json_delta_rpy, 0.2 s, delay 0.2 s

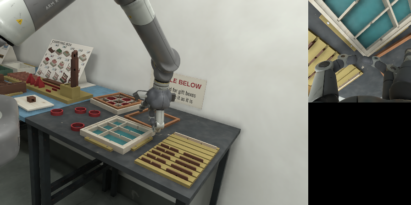R 638 143 51, 2 13 -99, 23 96 13, 11, tips 0 -19 158, 30 124 157, 0 16 160, -30 124 157. Camera 175 -613 447, 49 81 -31, 87 -48 11

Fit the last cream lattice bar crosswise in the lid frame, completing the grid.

{"arm": {"position": {"x": 42.7, "y": -27.8, "z": -1.1}, "rotation": {"roll": 0.3, "pitch": -0.2, "yaw": -13.9}}}
